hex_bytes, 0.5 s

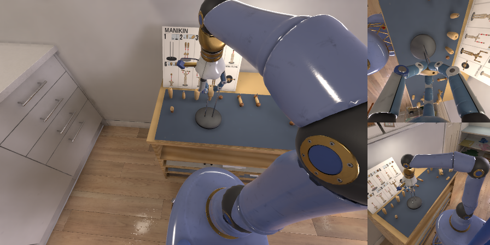R 90 370 414, 8 98 18, 56 -20 80, 15, tips 0 -12 147, 6 4 146, -24 13 148. Base. Camera 582, 0 82 57, 100 0 0

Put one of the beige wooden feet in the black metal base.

7F87C19266DB8067F4EBB800800800800800800800800800800800800
